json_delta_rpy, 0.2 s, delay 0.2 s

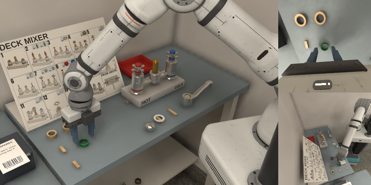R 307 529 36, 0 0 -100, 39 -92 0, 46. Camera -453 610 725, 78 -27 -57, -29 -95 4

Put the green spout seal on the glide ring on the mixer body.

{"arm": {"position": {"x": -0.6, "y": 0.2, "z": -10.0}}}
